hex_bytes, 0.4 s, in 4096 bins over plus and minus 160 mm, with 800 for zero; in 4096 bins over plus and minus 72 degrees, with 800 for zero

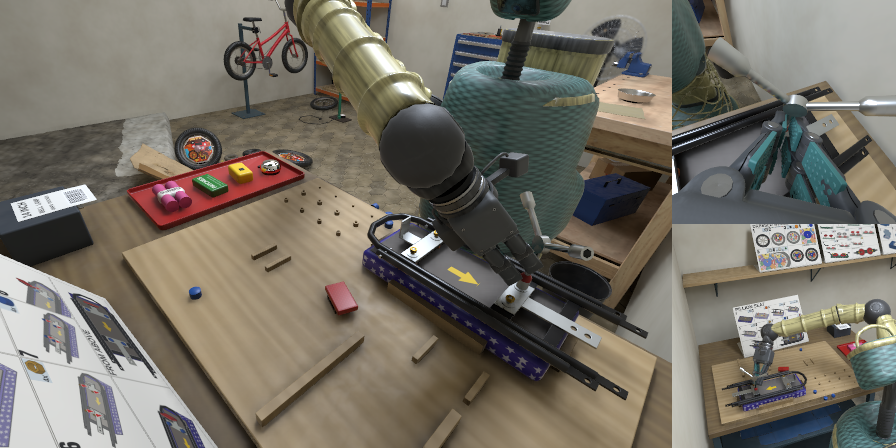R 259 300 363, 70 71 5, 6 0 -100, 7. Camera 415, 3 56 83, 100 -5 0

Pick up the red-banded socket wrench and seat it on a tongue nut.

7F380080D800800800C9B
